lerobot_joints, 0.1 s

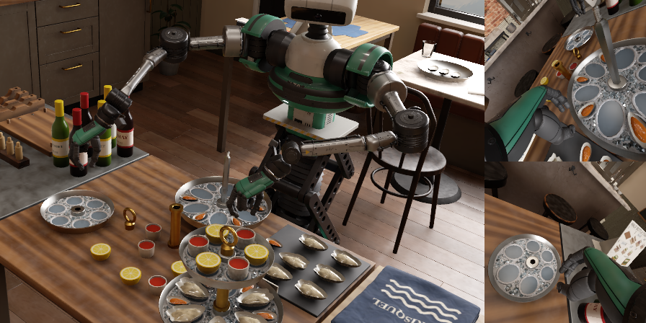R joints 91 44 -107 63 -117 52 -116, 659 -370 137, -1 0 -100, 87 -50 -1, 16, tips 15 31 124, 24 62 125, 7 62 125, -10 40 66, -21 39 60. L joints 81 53 -96 104 68 -41 18, 507 124 127, 0 0 -100, -76 64 -1, 34, tips 15 -23 124, 23 -72 125, 7 -72 125, -10 -40 66, -21 -39 59. Torso joints 322. Base. Camera 1738 945 1061, -73 -50 -46, -60 79 9
{"right_j1.pos": 90.8, "right_j2.pos": 43.9, "right_j3.pos": -106.9, "right_j4.pos": 63.1, "right_j5.pos": -117.0, "right_j6.pos": 52.2, "right_j7.pos": -115.7, "right_grip.pos": 17, "right_thumb_x.pos": 14.8, "right_thumb_y.pos": 31.4, "right_thumb_z.pos": 124.4, "right_index_x.pos": 23.6, "right_index_y.pos": 62.4, "right_index_z.pos": 125.3, "right_middle_x.pos": 6.8, "right_middle_y.pos": 62.4, "right_middle_z.pos": 125.4, "right_ring_x.pos": -9.6, "right_ring_y.pos": 39.8, "right_ring_z.pos": 65.8, "right_little_x.pos": -21.1, "right_little_y.pos": 38.9, "right_little_z.pos": 59.7, "left_j1.pos": 81.1, "left_j2.pos": 53.4, "left_j3.pos": -95.7, "left_j4.pos": 104.1, "left_j5.pos": 68.0, "left_j6.pos": -40.9, "left_j7.pos": 18.3, "left_grip.pos": 35, "left_thumb_x.pos": 14.5, "left_thumb_y.pos": -22.8, "left_thumb_z.pos": 124.2, "left_index_x.pos": 23.5, "left_index_y.pos": -71.7, "left_index_z.pos": 125.0, "left_middle_x.pos": 6.5, "left_middle_y.pos": -71.7, "left_middle_z.pos": 125.2, "left_ring_x.pos": -9.7, "left_ring_y.pos": -40.4, "left_ring_z.pos": 65.6, "left_little_x.pos": -21.5, "left_little_y.pos": -39.1, "left_little_z.pos": 59.3, "t1.pos": 321.8, "forward.pos": 0.0, "left.pos": 0.0, "turn_left.pos": 0.0}

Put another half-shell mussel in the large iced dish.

{"right_j1.pos": 90.8, "right_j2.pos": 43.8, "right_j3.pos": -106.9, "right_j4.pos": 63.0, "right_j5.pos": -117.0, "right_j6.pos": 52.2, "right_j7.pos": -115.7, "right_grip.pos": 17, "right_thumb_x.pos": 15.1, "right_thumb_y.pos": 31.4, "right_thumb_z.pos": 124.4, "right_index_x.pos": 24.5, "right_index_y.pos": 62.5, "right_index_z.pos": 125.2, "right_middle_x.pos": 6.8, "right_middle_y.pos": 62.1, "right_middle_z.pos": 125.4, "right_ring_x.pos": -9.7, "right_ring_y.pos": 40.0, "right_ring_z.pos": 65.5, "right_little_x.pos": -21.3, "right_little_y.pos": 39.4, "right_little_z.pos": 59.3, "left_j1.pos": 78.9, "left_j2.pos": 59.6, "left_j3.pos": -94.8, "left_j4.pos": 111.2, "left_j5.pos": 53.9, "left_j6.pos": -45.7, "left_j7.pos": 39.4, "left_grip.pos": 36, "left_thumb_x.pos": 14.8, "left_thumb_y.pos": -23.2, "left_thumb_z.pos": 124.2, "left_index_x.pos": 23.5, "left_index_y.pos": -71.7, "left_index_z.pos": 125.0, "left_middle_x.pos": 6.5, "left_middle_y.pos": -71.7, "left_middle_z.pos": 125.1, "left_ring_x.pos": -9.7, "left_ring_y.pos": -40.4, "left_ring_z.pos": 65.2, "left_little_x.pos": -21.3, "left_little_y.pos": -39.2, "left_little_z.pos": 59.4, "t1.pos": 321.8, "forward.pos": 0.0, "left.pos": -0.1, "turn_left.pos": 0.0}
